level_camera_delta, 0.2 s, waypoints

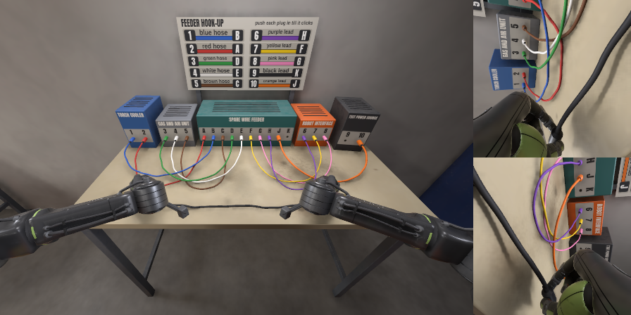R 311 474 372, 70 71 1, 0 -1 100, 4, tips 15 33 124, 16 61 125, 6 44 72, -10 40 63, -21 39 57. L -325 474 375, -71 71 1, 0 1 -100, 4, tips 15 -33 124, 16 -61 125, 6 -43 71, -10 -40 63, -21 -40 56. Base. Camera 518, 0 62 79, 100 0 0

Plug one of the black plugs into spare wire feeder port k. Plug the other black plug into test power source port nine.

R493460500500500500496t504529487i505471486m500500498r500500497l501500497 L507459500500500500496t504469486i506530485m500500498r500500497l501499498 B500500500
